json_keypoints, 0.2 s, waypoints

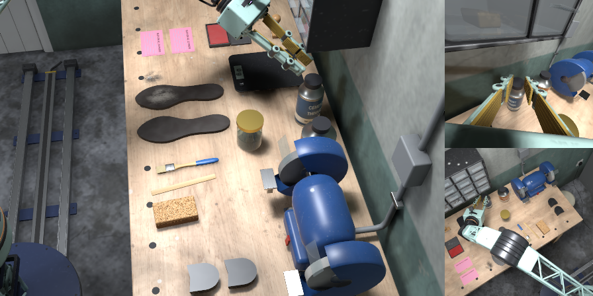R 1008 208 207, 68 -57 -47, -64 -77 0, 34. Camera 662 -812 1189, 8 61 -79, 99 -14 -1
{"arm": {"points": [926.6, 275.7, 263.4, 1025.1, 228.5, 207.0, 990.8, 187.2, 207.2]}}

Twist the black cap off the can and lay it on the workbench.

{"arm": {"points": [928.9, 274.1, 262.1, 1027.9, 227.3, 206.1, 993.8, 185.9, 206.1]}}
